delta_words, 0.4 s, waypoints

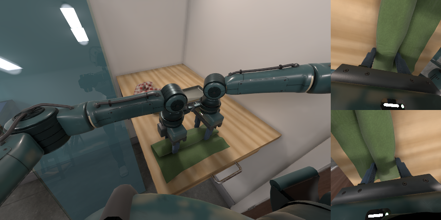R 147 412 332, 1 100 0, -42 0 91, 54. L 22 413 275, 0 100 -1, 41 -1 -91, 53. Base. Head -16 42. Camera 1251, 0 67 74, 100 0 0

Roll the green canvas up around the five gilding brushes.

R right 0 tipaway 0 close 4 L right 0 tipaway 0 close 6
